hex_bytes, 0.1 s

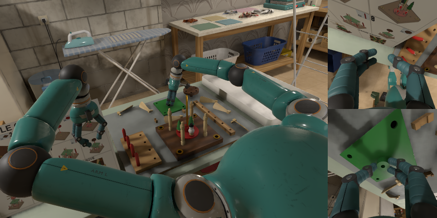R -17 630 1020, -26 97 2, -7 0 -100, 22, tips 0 -20 146, 12 20 146, -12 18 147. L -283 483 572, -2 100 1, 76 1 65, 24, tips 0 21 145, 12 -20 146, -12 -20 146. Base. Camera 671, -4 55 83, 100 8 0

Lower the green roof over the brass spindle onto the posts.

800800800800800800F738008197EF8007EF7F48007EE7F5800800800800800800CE2800800800800800800800800800800800800
